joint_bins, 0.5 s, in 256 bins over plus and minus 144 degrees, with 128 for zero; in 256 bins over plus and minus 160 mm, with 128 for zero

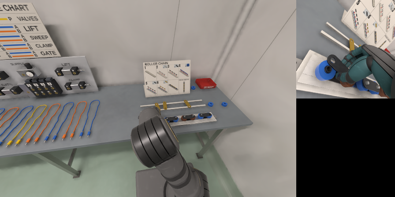R joints -70 27 -62 128 15 7 23, 470 47 46, 0 0 -100, 94 -34 1, 24, tips 12 20 104, 18 56 105, 3 57 105. Torso joints 552. Base. Head -8 43. Camera 22 148 669, 72 -10 -68, -14 -99 0

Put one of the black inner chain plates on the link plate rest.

126 127 126 128 128 129 128 30 129 127 129 128 128 128 128 128 128 128 128 128 128 128 128
